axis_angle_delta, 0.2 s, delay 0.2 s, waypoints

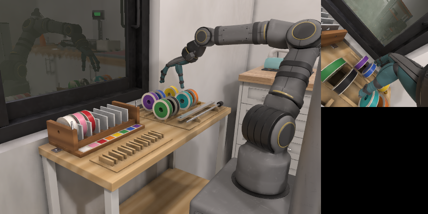R 464 -168 109, 10 2 -100, 100 1 10, 81, tips 13 -8 104, 18 86 105, 4 87 105. Base. Camera -76 667 322, 55 -78 -30, -81 -58 2

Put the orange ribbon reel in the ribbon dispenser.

position: -1.6 -10.5 -1.0; rotation: -0.03 1.00 0.02 5.1; gripper: 8.0; thumb: -0.1 0.1 0.0; index: 0.0 0.0 0.0; middle: 0.0 -0.1 0.0
base: 0.0 0.0 0.0
